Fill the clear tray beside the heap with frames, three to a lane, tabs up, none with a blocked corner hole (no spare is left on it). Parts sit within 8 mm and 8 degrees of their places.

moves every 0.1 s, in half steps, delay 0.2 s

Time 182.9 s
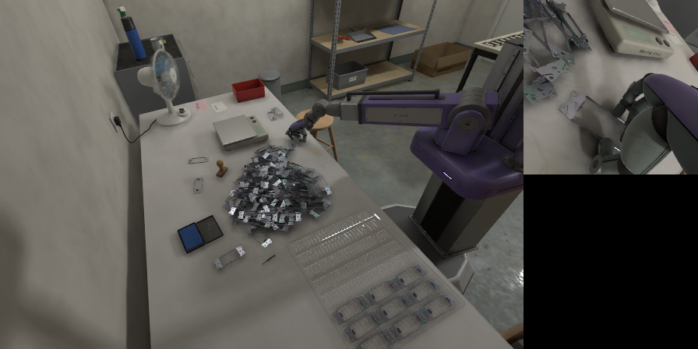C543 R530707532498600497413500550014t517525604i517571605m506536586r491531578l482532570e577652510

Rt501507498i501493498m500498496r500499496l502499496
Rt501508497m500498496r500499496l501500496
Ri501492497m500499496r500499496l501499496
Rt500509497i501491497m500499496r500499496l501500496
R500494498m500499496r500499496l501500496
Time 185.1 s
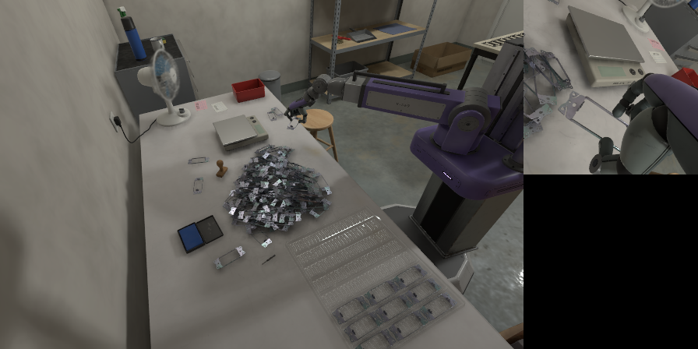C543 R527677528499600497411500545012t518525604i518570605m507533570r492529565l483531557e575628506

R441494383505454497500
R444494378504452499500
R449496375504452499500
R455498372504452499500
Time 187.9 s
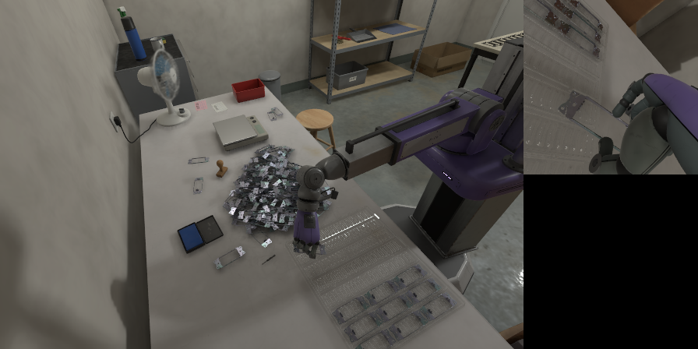C543 R523689359480598499510501401012t518525604i517570605m507533570r492529564l483531557e550638396

R568522408493462503500
R556516430493470503500
R539510453496480501500
R519504477
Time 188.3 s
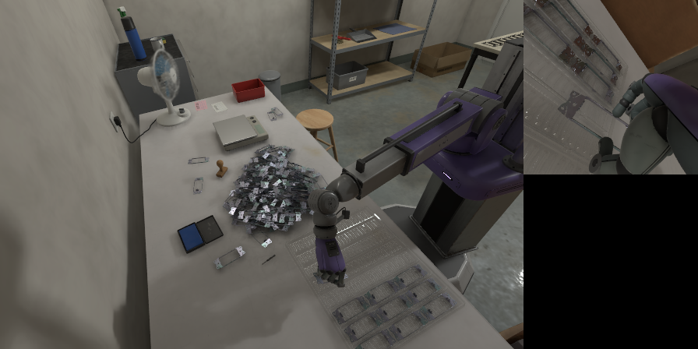C543 R536694340478597490536499407012t518525604i517570605m507533570r492529564l483531557e555643381

R508500491500496500500t499511496l501500500
hold
hold
R499498504498500500500
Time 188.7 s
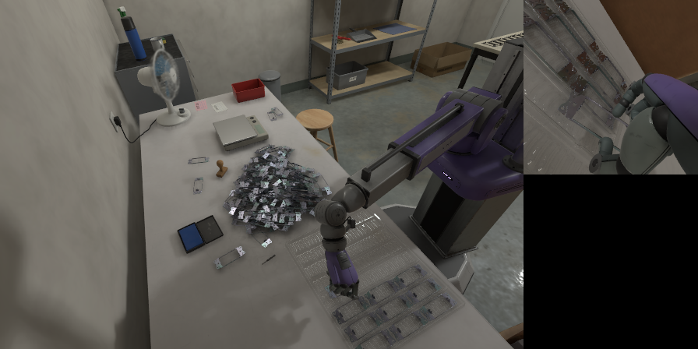C543 R539695335479597488542498409012t517525605i517571605m507533570r492529564l483531557e556644378

hold
hold
hold
hold
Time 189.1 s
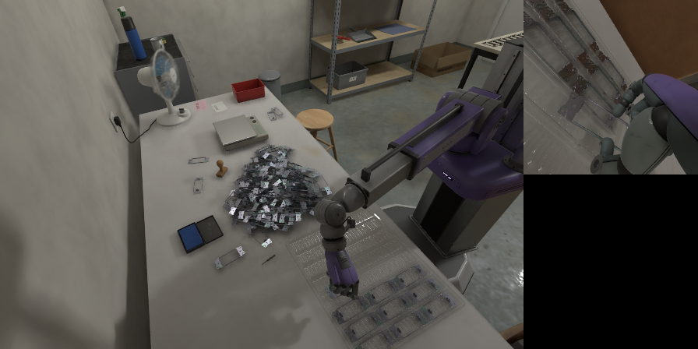C543 R539695335479597487542497409012t516525605i517571605m507533570r492529564l483531556e556644379

hold
R502496502
hold
R501496504
hold
R502498502
hold
R500492500
R496482499500500502500
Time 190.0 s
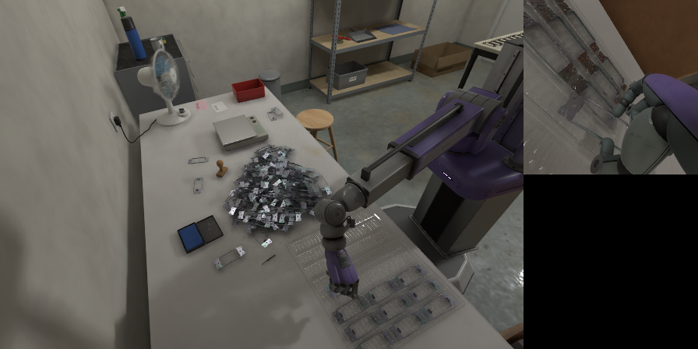C543 R539695335479597487542497409012t516525605i517571605m507533570r492529564l483531556e556644379

R496480499
R498486500
R502500500
R505512503
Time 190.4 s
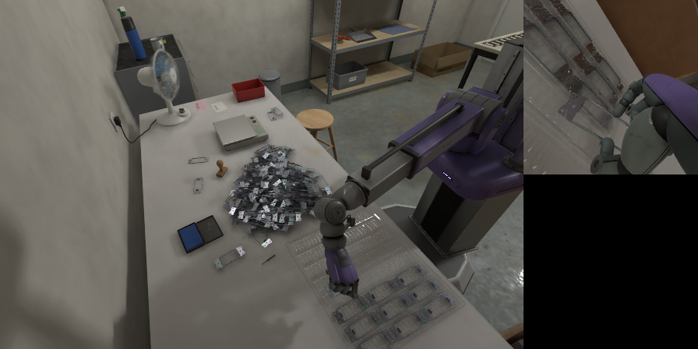C543 R539693335478597487542497409012t516525605i517571605m507533570r492529564l483531556e556642379

R507516506500500498500
hold
hold
hold
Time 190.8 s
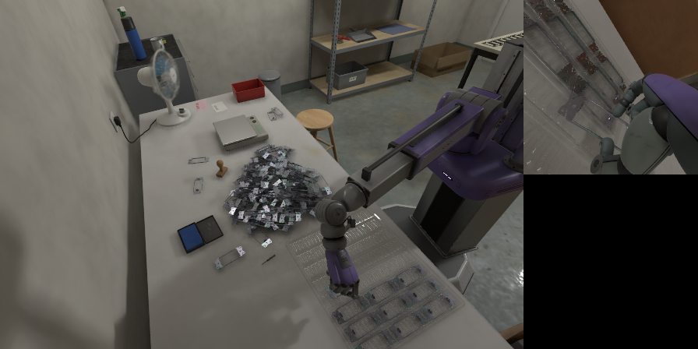C543 R539695335479597487542497409012t516525605i517571605m507533570r492529564l483531556e556644379

R502508500t502511497
R504518501502500498500
R504528501
R502530502
R500526502500500498500
